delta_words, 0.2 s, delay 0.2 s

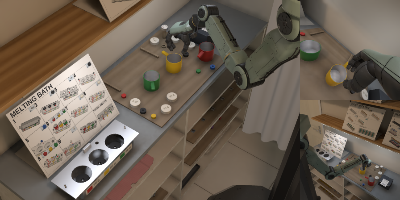R 129 1311 1576, 0 100 -1, -85 1 53, 38, tips 19 27 149, 31 84 150, 8 85 150, -14 49 79. Base. Camera 1422, 0 72 69, 100 0 0

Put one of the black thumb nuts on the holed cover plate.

R right 43 down 9 away 63 tipaway 0 close 1t500500500i500500500m500500500r500500499 B500500500
